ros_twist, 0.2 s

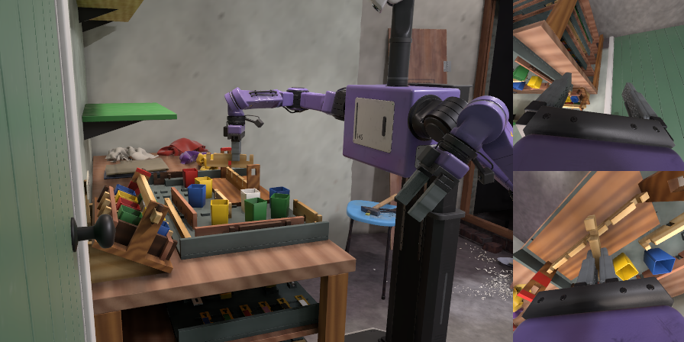R 438 -394 153, 1 0 -100, 47 88 0, 11. L 340 446 210, 52 -24 -82, 42 91 0, 94. Base. Camera 920 1124 470, -34 -91 -23, -94 35 1

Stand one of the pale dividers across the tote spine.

right_twist: {linear: {x: -0.063, y: 0.065, z: 0.004}, angular: {x: -0.02, y: -0.05, z: 0.69}}
right_gripper: {position: 0.006}
left_twist: {linear: {x: 0.000, y: 0.000, z: 0.000}, angular: {x: 0.00, y: 0.00, z: 0.00}}
left_gripper: {position: 0.094}
cmd_vel: {linear: {x: 0.000, y: 0.000}, angular: {z: 0.00}}
